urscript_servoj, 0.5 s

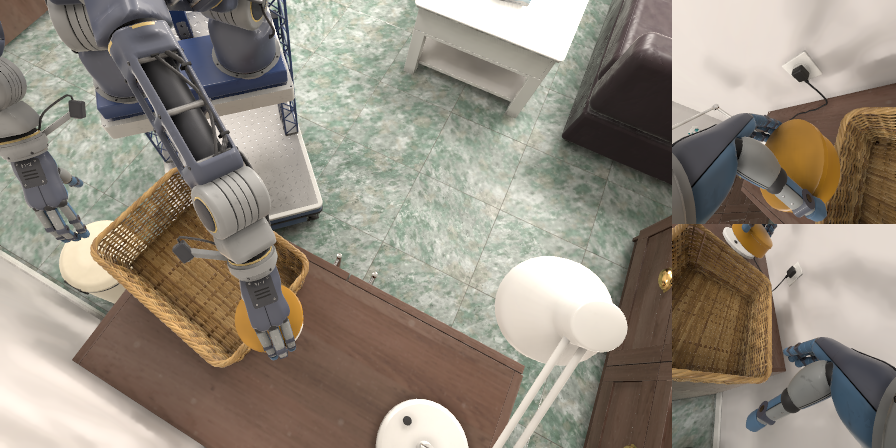R joints 10 3 -10 139 76 12 -91, 574 -214 208, 0 0 -100, 100 0 0, 81, tips 13 -10 103, 18 89 104, 3 90 105, -11 90 102. L joints -36 45 -45 86 52 26 -25, 847 50 208, 5 -1 -100, -100 -8 -4, 81, tips 13 19 99, 18 -94 101, 4 -95 102, -10 -92 102. Torso joints 526. Camera 966 108 828, -36 14 -92, 29 96 3
servoj([0.1677, 0.0497, -0.1665, 2.4219, 1.3245, 0.2113, -1.5866]) # right
rq_move(0) # right
set_thumb([0.013, -0.010, 0.103]) # right
set_index([0.018, 0.089, 0.104]) # right
set_middle([0.003, 0.090, 0.105]) # right
set_ring([-0.011, 0.090, 0.102]) # right
servoj([-0.6324, 0.7792, -0.7912, 1.4938, 0.9125, 0.4584, -0.4356]) # left
rq_move(0) # left
set_thumb([0.013, 0.019, 0.099]) # left
set_index([0.018, -0.094, 0.101]) # left
set_middle([0.004, -0.095, 0.102]) # left
set_ring([-0.010, -0.092, 0.102]) # left
set_torso([0.526])

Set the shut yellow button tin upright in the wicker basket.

servoj([0.1692, 0.0525, -0.1650, 2.4232, 1.3452, 0.2109, -1.6063]) # right
servoj([-0.8676, 0.5810, -0.7613, 1.8483, 0.9160, 0.2580, -0.5011]) # left
set_thumb([0.012, 0.014, 0.101]) # left
set_index([0.017, -0.084, 0.105]) # left
set_middle([0.004, -0.092, 0.103]) # left
set_ring([-0.010, -0.090, 0.102]) # left
set_torso([0.527])
